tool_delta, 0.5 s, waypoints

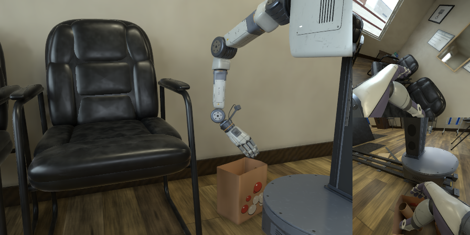R 345 428 1224, 47 82 33, 43 11 -90, 79, tips 15 1 125, 21 95 126, 4 94 126, -12 95 122, -27 94 107. L -47 -403 588, -14 22 96, 99 5 13, 96, tips 15 12 123, 21 -106 124, 4 -106 125, -13 -107 122, -28 -104 102. Camera 743, -1 21 98, 100 3 0

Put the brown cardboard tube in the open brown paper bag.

R543493438499501500517t500487498i500511497m500512499r500512499l499510495 L500500500
